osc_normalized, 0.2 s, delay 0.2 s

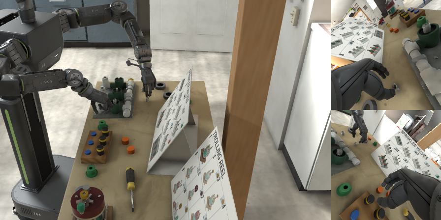R 487 -215 153, 0 0 -100, 88 48 0, 27, tips 12 20 105, 20 59 105, 6 59 105, -9 34 56, -18 33 50. L 560 128 56, -1 0 -100, -59 81 0, 35, tips 12 -16 105, 20 -63 105, 5 -63 105, -8 -34 55, -18 -33 50. Base. Camera 1089 -1310 995, -24 79 -56, 96 29 1

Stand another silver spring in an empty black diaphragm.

[0.000, 0.000, 0.000, 0.000, 0.000, 0.000, 0.34, 0.000, 0.000, 0.000, 0.000, 0.000, 0.000, 0.000, 0.000, 0.000, 0.000, 0.000, 0.000, 0.000, 0.000, 0.000, 0.000, 0.000, 0.000, 0.000, 0.000, 0.000, 0.14, 0.000, 0.000, 0.000, 0.000, 0.000, 0.000, 0.000, 0.000, 0.000, 0.000, 0.000, 0.000, 0.000, 0.000, 0.000, 0.000, 0.000, 0.000]
